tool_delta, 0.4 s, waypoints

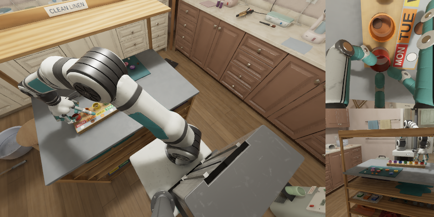R -498 610 324, 0 100 1, -21 1 -98, 26, tips 0 -21 133, 102 -33 138, 12 17 133, -12 17 133, -107 -35 134. Base. Camera 676, 0 85 52, 100 0 0

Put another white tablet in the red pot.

R478517487500500519507t500497500i510497492m502502500r498503500l495498495
